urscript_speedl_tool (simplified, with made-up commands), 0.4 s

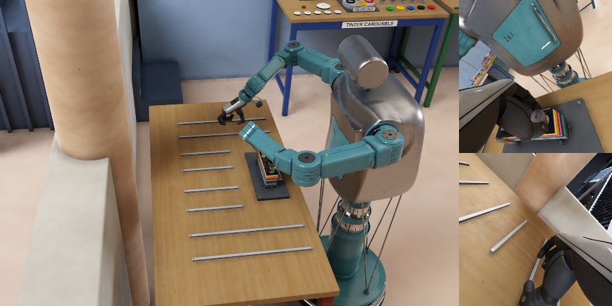R 39 1248 1824, 0 100 0, -99 0 -14, 32, tips 15 14 109, 16 79 110, 6 43 74. L 198 1224 1505, 0 100 0, -81 1 -59, 22, tips 15 -28 124, 20 -65 125, 4 -65 125. Base. Camera 1333, 2 61 79, 100 -2 0

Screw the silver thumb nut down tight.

right: speedl(in_tool([0.000, 0.000, 0.000, 0.00, 0.00, 0.00]), a=5)
right: rq_move(169)
right: set_thumb([0.000, 0.000, 0.000])
right: set_index([0.000, 0.000, 0.000])
right: set_middle([0.000, 0.000, 0.000])
left: speedl(in_tool([-0.002, 0.002, 0.000, 0.01, 0.01, 1.97]), a=5)
left: rq_move(235)
left: set_thumb([0.000, 0.000, 0.000])
left: set_index([0.000, 0.000, 0.000])
left: set_middle([0.000, 0.000, 0.000])
set_base([0.000, 0.000, 0.000])
